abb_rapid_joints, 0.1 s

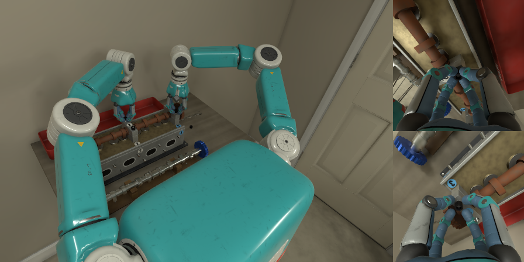R joints 115 65 -93 100 116 -85 53, 464 -224 168, 0 0 -100, 100 4 0, 21, tips 0 -17 123, 17 0 123, 0 17 123, -17 0 123. L joints 117 13 -88 46 -63 92 71, 525 -38 168, 0 0 -100, 96 27 0, 9, tips 0 11 123, 11 0 123, 0 -11 123, -11 0 123. Torso joints 335. Base. Camera -132 300 732, 52 -57 -64, -66 -74 12
T_ROB_R: MoveAbsJ [114.6,64.6,-93.2,100.3,115.7,-85.1,53.4], vmax, fine, tool0;
T_ROB_R: g_MoveTo 21.2;
T_ROB_R: Set_thumb [0.0,-17.4,123.4];
T_ROB_R: Set_index [17.0,0.0,123.2];
T_ROB_R: Set_middle [0.0,17.2,122.8];
T_ROB_R: Set_ring [-16.8,0.0,122.8];
T_ROB_L: MoveAbsJ [117.2,13.3,-88.4,45.6,-63.0,91.7,70.6], vmax, fine, tool0;
T_ROB_L: g_MoveTo 8.8;
T_ROB_L: Set_thumb [0.0,11.3,122.8];
T_ROB_L: Set_index [11.3,0.0,123.4];
T_ROB_L: Set_middle [0.0,-11.0,122.9];
T_ROB_L: Set_ring [-10.6,0.0,123.3];
Set_torso [335.3];
Set_base [0.0,0.0,0.0];

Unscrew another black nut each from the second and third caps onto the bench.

T_ROB_R: MoveAbsJ [117.8,64.6,-97.3,100.6,117.1,-83.0,81.0], vmax, fine, tool0;
T_ROB_R: g_MoveTo 21.7;
T_ROB_R: Set_thumb [0.0,-17.8,122.7];
T_ROB_R: Set_index [16.3,0.0,123.3];
T_ROB_R: Set_middle [0.0,16.7,122.8];
T_ROB_R: Set_ring [-16.9,0.0,122.8];
T_ROB_L: MoveAbsJ [118.3,13.2,-90.8,45.4,-60.5,90.9,98.1], vmax, fine, tool0;
T_ROB_L: g_MoveTo 0.0;
T_ROB_L: Set_thumb [0.0,2.1,118.0];
T_ROB_L: Set_index [-4.5,0.0,114.8];
T_ROB_L: Set_middle [0.0,3.7,114.7];
T_ROB_L: Set_ring [4.8,0.0,114.5];
